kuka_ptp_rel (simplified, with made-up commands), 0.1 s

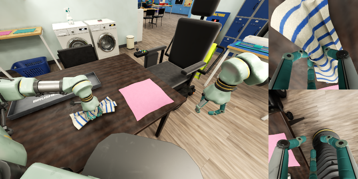R joints 90 53 -81 113 -128 121 18, 451 -268 131, 0 0 -100, -100 0 0, 46, tips 0 -31 147, 27 15 146, -27 15 147. L joints 88 66 -103 127 -128 94 78, 374 315 16, 0 0 -100, 71 70 0, 30, tips 0 32 148, 11 -15 143, -10 -16 143. Torso joints 245. Base. Camera 105 17 539, 70 14 -70, 20 -98 0

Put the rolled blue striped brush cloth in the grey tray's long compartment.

R: GRIP(45.5)
L: PTP_REL {A1 0.46, A2 0.10, A3 0.19, A4 0.18, A5 0.27, A6 0.53, A7 -0.24}
L: GRIP(15.5)
